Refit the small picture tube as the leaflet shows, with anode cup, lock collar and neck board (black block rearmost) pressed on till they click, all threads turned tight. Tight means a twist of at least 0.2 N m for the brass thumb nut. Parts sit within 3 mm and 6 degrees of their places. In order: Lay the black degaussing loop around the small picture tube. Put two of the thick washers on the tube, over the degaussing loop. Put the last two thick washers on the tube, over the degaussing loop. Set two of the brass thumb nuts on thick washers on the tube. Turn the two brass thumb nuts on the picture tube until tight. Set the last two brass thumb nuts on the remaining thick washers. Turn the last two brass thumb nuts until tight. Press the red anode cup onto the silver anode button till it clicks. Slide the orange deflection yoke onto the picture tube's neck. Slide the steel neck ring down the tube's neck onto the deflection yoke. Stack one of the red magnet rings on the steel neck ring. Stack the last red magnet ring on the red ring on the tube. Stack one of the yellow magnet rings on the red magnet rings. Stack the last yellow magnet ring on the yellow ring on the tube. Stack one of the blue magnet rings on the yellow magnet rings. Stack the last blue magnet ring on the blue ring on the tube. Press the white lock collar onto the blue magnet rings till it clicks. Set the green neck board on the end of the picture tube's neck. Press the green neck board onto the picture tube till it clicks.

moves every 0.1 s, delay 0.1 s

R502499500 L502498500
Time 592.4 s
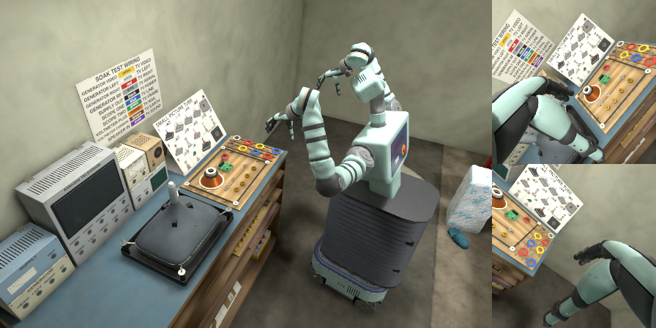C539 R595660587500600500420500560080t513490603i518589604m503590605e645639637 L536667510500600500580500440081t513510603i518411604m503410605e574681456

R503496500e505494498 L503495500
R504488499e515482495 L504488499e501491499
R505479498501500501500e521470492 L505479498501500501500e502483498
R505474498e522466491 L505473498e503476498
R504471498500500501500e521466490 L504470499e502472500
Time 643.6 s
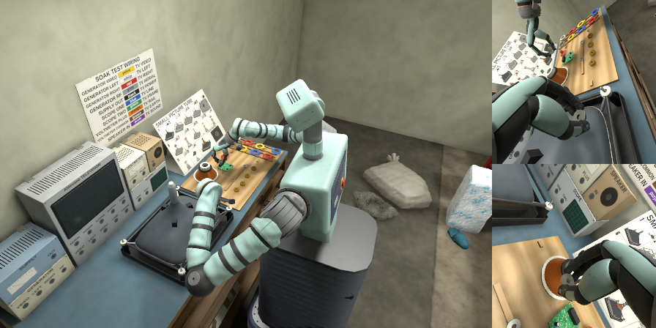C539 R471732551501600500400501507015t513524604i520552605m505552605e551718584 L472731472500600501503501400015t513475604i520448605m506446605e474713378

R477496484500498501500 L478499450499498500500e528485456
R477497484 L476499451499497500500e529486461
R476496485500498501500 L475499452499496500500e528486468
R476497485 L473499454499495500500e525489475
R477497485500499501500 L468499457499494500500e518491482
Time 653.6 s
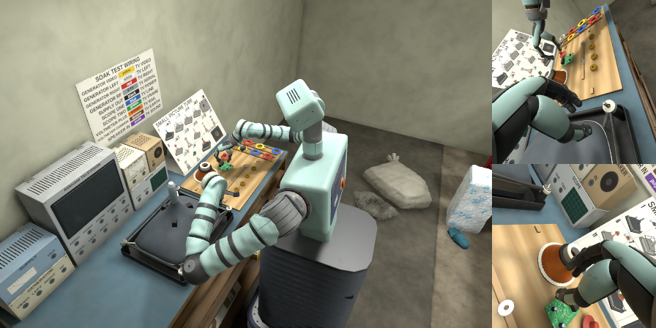C539 R480740563499600500400499507029t513518604i520560605m505560605e570719588 L479733492500600499510499400029t512481605i520440605m506440605e465717406

R524502517 L511506553501485501500e503509559
R524502517500501500500 L510507553501484500500e507507557
R525502517500502500500 L509507553501483500500e512505557
R525503517 L509507552501483501500
R524505516500501500500 L509507552501483501500
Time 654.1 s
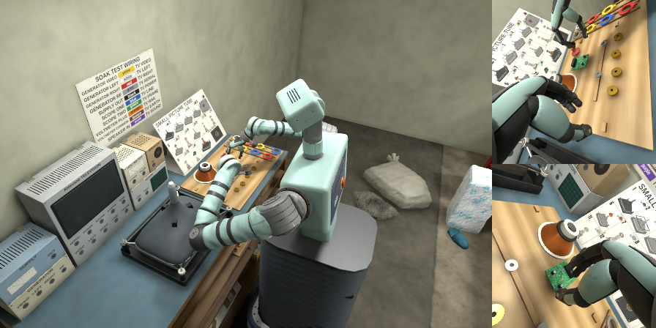C539 R493742573499600500401499510029t513518604i520560605m505560605e587716590 L484737522501600499538499407029t512481605i520440605m506440605e469719438

R521512514500502500500 L509508552501482501500
R518517512 L508509551501482501500
R512520508 L507518546501485501500
R507520504 L507528537502488501500e522493532
R503516500 L505530522502492501500e510492519
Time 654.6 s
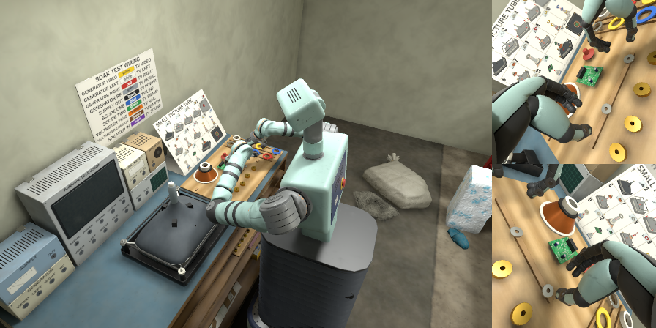C539 R502750579499600500401499512029t513518604i520560605m505560605e597717588 L487744547501600498562498422029t512481605i520440605m506440605e480717459

R501512498 L502526509e501493508
R500506498 L500516502e499496502
L500504499e499498500
hold
hold
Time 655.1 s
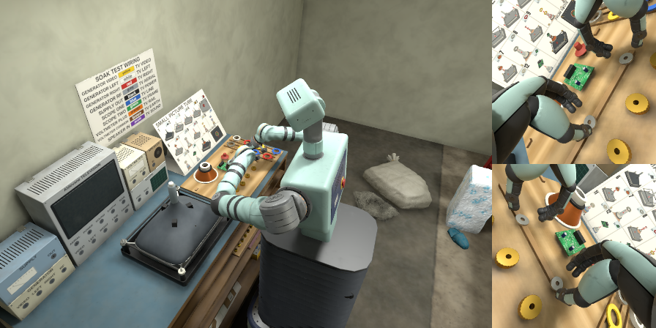C539 R503756580500600500401500512029t513518604i520560605m505560605e599721585 L488755553500600500568500426029t512481605i520440605m506440605e482715464

L500498499500499500500
hold
R499498498
R499498497
hold
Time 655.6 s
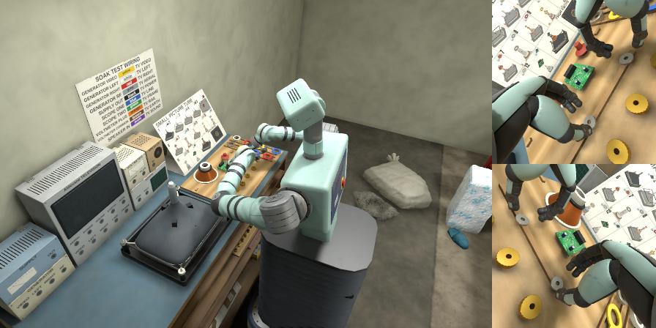C539 R502756579500600500401500512029t513518604i520560605m505560605e598721585 L488755553500600500568500427029t512481605i520440605m506440605e482715464

hold
R500504498 L501505498e497496500
R500511498 L501512497e495494500
R501513499 L500513498e498497500
R501511499 L500511499
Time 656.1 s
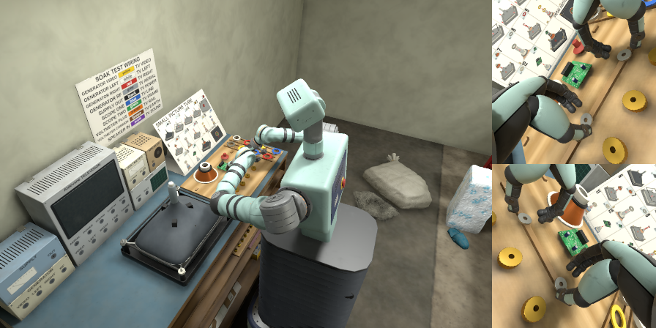C539 R502759579499600500401500512029t513518604i520560605m505560605e599723583 L488759553500600500568500427029t512481605i520440605m506440605e481713464

R501506498 L500506499
L500501498
hold
hold
hold
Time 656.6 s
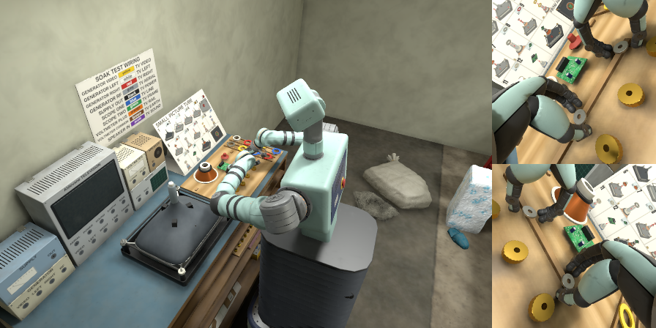C539 R502762579500600500401500512029t513518604i520560605m505560605e599724583 L488762553500600500568500427029t512481605i520440605m506440605e482714464

hold
L500499498
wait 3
Rt500505500i500496500m500495500 Lt500494500i500505500m500505500
hold
Rm500495500 Li500505500m500505500
Rt499504500i500496500m500495500 Lt500495500i500505500m500505500
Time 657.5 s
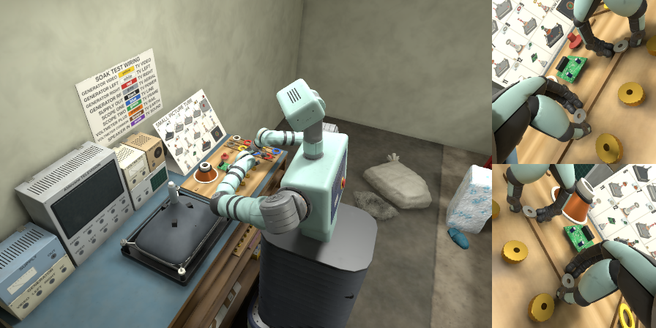C539 R502762579500600500401500512022t513522604i520557605m505556605e599724583 L488762552500600500568500427020t513477605i520444605m506444605e481714463

Rt499504500i500496500m500495500 Lt500495500i500505500m500505500
Rm500494500 Lt500500499i500501500m500505500
Rt500499500i500496501m500500499 Lt501496498i499502499m500501499
Ri500496500 Lt501492497i499504498m500502498
Rt500503499i499500500m500497499 Lt501493499i499503499m500500499
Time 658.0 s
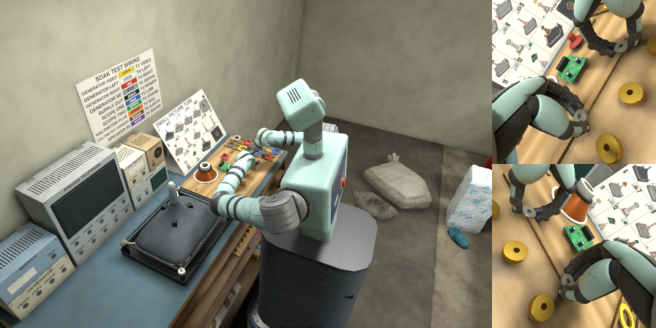C539 R502762579499600500401500512017t513523605i520553606m505553606e599724583 L488762552500600500568500427016t513476604i520447605m506447605e481714463

Rt501508498i499499499m500495499 Lt500495499
Rt501509498
Ri500498499 Lm500502499
R500494499i500497499m500496499 L500490498
R500486499 L500477498
